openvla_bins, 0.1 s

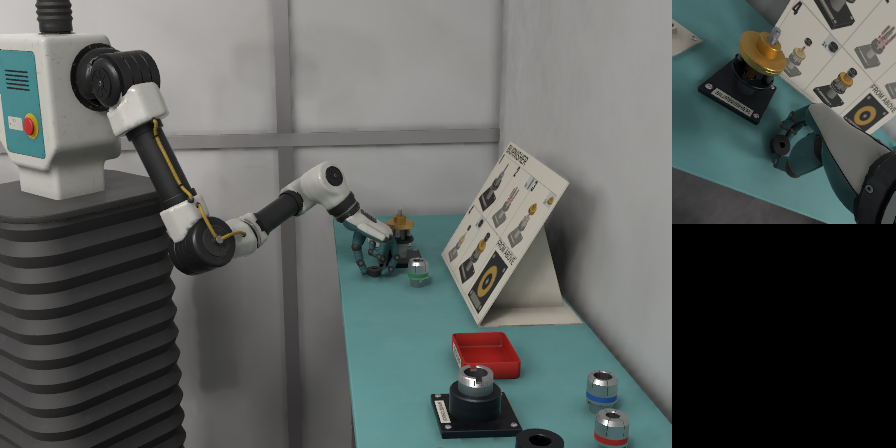R 83 95 1748, 2 96 27, 100 -1 -1, 27, tips 15 26 124, 24 68 125, 6 67 125, -10 43 56, -22 41 51. Base. Camera 578, -2 -96 -27

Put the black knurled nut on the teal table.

128 128 128 128 128 128 32 127 127 129 128 128 128 128 128 128 128 128 128 128 128 128 128 128 128
